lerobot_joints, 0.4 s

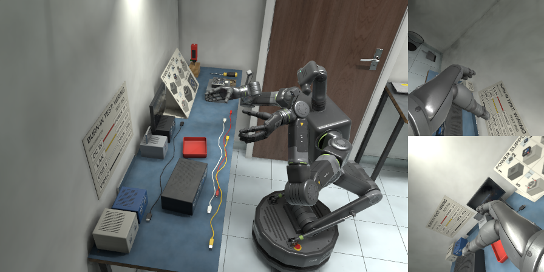R joints 58 49 -21 143 -159 80 -40, 515 -197 281, 74 68 -1, 67 -73 -7, 96, tips 15 -12 123, 21 106 124, 4 106 125, -13 107 122, -28 104 102. L joints 101 39 -34 127 24 -115 141, 517 227 436, 93 -36 -3, -35 -93 11, 96, tips 15 12 123, 21 -106 124, 4 -106 125, -13 -107 122, -28 -104 102. Torso joints 151. Base. Camera 857 1121 1112, -17 -77 -62, -98 19 2
{"right_j1.pos": 58.1, "right_j2.pos": 49.3, "right_j3.pos": -20.9, "right_j4.pos": 143.2, "right_j5.pos": -158.6, "right_j6.pos": 80.3, "right_j7.pos": -39.6, "right_grip.pos": 100, "right_thumb_x.pos": 15.0, "right_thumb_y.pos": -11.9, "right_thumb_z.pos": 123.1, "right_index_x.pos": 21.1, "right_index_y.pos": 105.6, "right_index_z.pos": 124.2, "right_middle_x.pos": 3.9, "right_middle_y.pos": 106.2, "right_middle_z.pos": 125.3, "right_ring_x.pos": -12.5, "right_ring_y.pos": 106.7, "right_ring_z.pos": 121.6, "right_little_x.pos": -28.2, "right_little_y.pos": 104.4, "right_little_z.pos": 102.2, "left_j1.pos": 101.0, "left_j2.pos": 39.0, "left_j3.pos": -34.2, "left_j4.pos": 127.3, "left_j5.pos": 23.8, "left_j6.pos": -115.2, "left_j7.pos": 140.7, "left_grip.pos": 100, "left_thumb_x.pos": 15.0, "left_thumb_y.pos": 12.0, "left_thumb_z.pos": 123.1, "left_index_x.pos": 21.1, "left_index_y.pos": -105.6, "left_index_z.pos": 124.2, "left_middle_x.pos": 4.0, "left_middle_y.pos": -106.2, "left_middle_z.pos": 125.3, "left_ring_x.pos": -12.6, "left_ring_y.pos": -106.9, "left_ring_z.pos": 121.5, "left_little_x.pos": -28.1, "left_little_y.pos": -104.4, "left_little_z.pos": 102.2, "t1.pos": 151.2, "forward.pos": 0.0, "left.pos": 0.0, "turn_left.pos": 0.0}

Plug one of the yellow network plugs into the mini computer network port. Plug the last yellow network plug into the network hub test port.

{"right_j1.pos": 58.5, "right_j2.pos": 48.9, "right_j3.pos": -21.3, "right_j4.pos": 143.1, "right_j5.pos": -158.9, "right_j6.pos": 80.6, "right_j7.pos": -39.7, "right_grip.pos": 100, "right_thumb_x.pos": 14.9, "right_thumb_y.pos": -11.9, "right_thumb_z.pos": 123.1, "right_index_x.pos": 21.1, "right_index_y.pos": 105.6, "right_index_z.pos": 124.3, "right_middle_x.pos": 3.9, "right_middle_y.pos": 106.2, "right_middle_z.pos": 125.3, "right_ring_x.pos": -12.6, "right_ring_y.pos": 106.7, "right_ring_z.pos": 121.6, "right_little_x.pos": -28.2, "right_little_y.pos": 104.3, "right_little_z.pos": 102.2, "left_j1.pos": 100.6, "left_j2.pos": 39.3, "left_j3.pos": -34.0, "left_j4.pos": 127.3, "left_j5.pos": 23.9, "left_j6.pos": -114.8, "left_j7.pos": 140.7, "left_grip.pos": 100, "left_thumb_x.pos": 15.0, "left_thumb_y.pos": 11.9, "left_thumb_z.pos": 123.1, "left_index_x.pos": 21.1, "left_index_y.pos": -105.6, "left_index_z.pos": 124.2, "left_middle_x.pos": 4.0, "left_middle_y.pos": -106.2, "left_middle_z.pos": 125.3, "left_ring_x.pos": -12.6, "left_ring_y.pos": -106.9, "left_ring_z.pos": 121.5, "left_little_x.pos": -28.2, "left_little_y.pos": -104.4, "left_little_z.pos": 102.2, "t1.pos": 151.2, "forward.pos": 16.9, "left.pos": 71.0, "turn_left.pos": -4.2}
